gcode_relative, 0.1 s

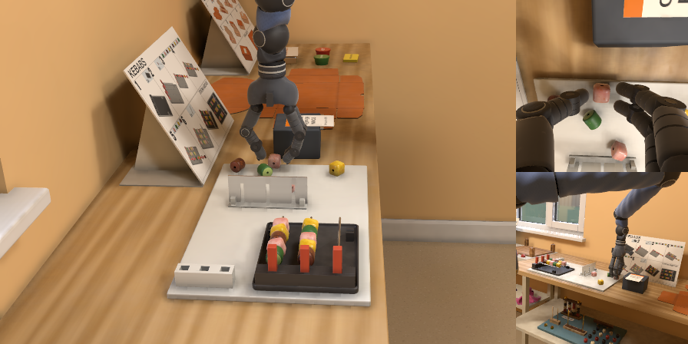R 769 -160 50, 0 1 -100, -96 -28 0, 39, tips 0 -31 176, 15 30 178, -15 30 178. Base. Camera 147 1182 651, 41 -82 -40, -90 -43 -4

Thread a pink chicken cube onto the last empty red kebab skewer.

G91 G1 X0.8 Y-0.2 Z-0.9 A0.0 B0.0 C0.0 S33.1
M100 (thumb) 0.0 2.5 -1.1
M100 (index) 0.0 -0.3 -1.1
M100 (middle) 0.0 -0.7 -1.1
